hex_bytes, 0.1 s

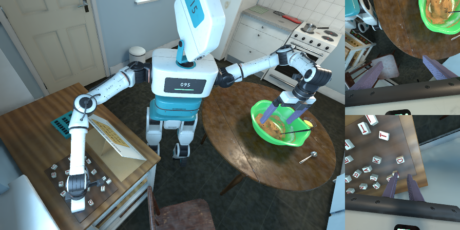R -323 941 199, -20 98 -10, 33 -3 -94, 30. L 567 573 510, 0 100 0, 100 0 7, 128. Base. Camera 1003, 9 75 65, 99 -12 0

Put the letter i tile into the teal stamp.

7F07E780084E7C69F6C49800800800800800800000800800800
